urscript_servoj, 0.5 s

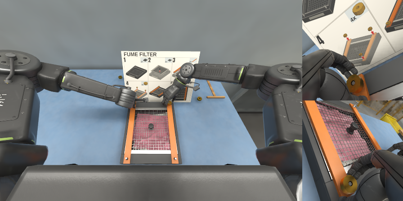R joints 90 39 -111 92 129 -61 -86, 453 -106 64, 1 -1 -100, -54 84 -1, 40, tips 13 13 104, 20 65 106, 5 66 106, -8 34 55, -18 33 50. L joints 97 33 -121 126 43 -77 118, 450 104 62, -2 -2 -100, -97 -23 3, 39, tips 13 -13 105, 20 -65 105, 5 -66 105, -8 -33 55, -18 -32 50. Torso joints 745. Base. Head 0 55. Camera 126 1 554, 57 0 -82, 0 -100 0
servoj([1.5775, 0.6759, -1.9359, 1.6075, 2.2453, -1.0673, -1.5042]) # right
rq_move(129) # right
set_thumb([0.013, 0.013, 0.104]) # right
set_index([0.020, 0.065, 0.106]) # right
set_middle([0.005, 0.066, 0.106]) # right
set_ring([-0.008, 0.034, 0.055]) # right
set_little([-0.018, 0.033, 0.050]) # right
servoj([1.6937, 0.5844, -2.1171, 2.1915, 0.7526, -1.3525, 2.0673]) # left
rq_move(130) # left
set_thumb([0.013, -0.013, 0.105]) # left
set_index([0.020, -0.065, 0.105]) # left
set_middle([0.005, -0.066, 0.105]) # left
set_ring([-0.008, -0.033, 0.055]) # left
set_little([-0.018, -0.032, 0.050]) # left
set_torso([0.745])
set_base([0.000, 0.000, 0.0000])
set_head([0.0009, 0.9595])

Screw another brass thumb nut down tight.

servoj([1.6560, 0.4237, -2.0818, 1.3942, 2.3509, -1.4075, -2.1240]) # right
set_middle([0.005, 0.067, 0.106]) # right
servoj([1.8981, 0.2216, -2.3089, 1.9969, 1.2871, -1.4187, 2.7195]) # left
rq_move(131) # left
set_index([0.020, -0.064, 0.105]) # left
set_base([0.000, 0.000, -0.0003])
